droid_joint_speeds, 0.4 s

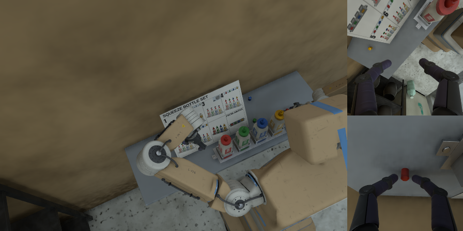R joints 70 40 -125 108 -23 -53 45, 379 -267 806, 50 0 -87, 0 100 0, 27, tips 0 -22 146, 0 22 147. L joints 129 43 -127 123 -68 18 -154, 331 304 1061, 0 0 -100, -76 -65 0, 56, tips 0 37 146, 0 -36 147. Torso joints 582. Base. Camera -113 416 2286, 45 -7 -89, -40 -91 -13

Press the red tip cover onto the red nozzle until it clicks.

[-0.03, -0.01, -0.02, -0.04, 0.07, 0.01, -0.04, 0.78, 0.000, 0.000, 0.000, 0.000, 0.000, 0.000, 0.00, 0.00, 0.00, 0.00, 0.00, 0.00, 0.00, 0.55, 0.000, 0.000, 0.000, 0.000, 0.000, 0.000, 0.000, 0.000, 0.000, 0.000]
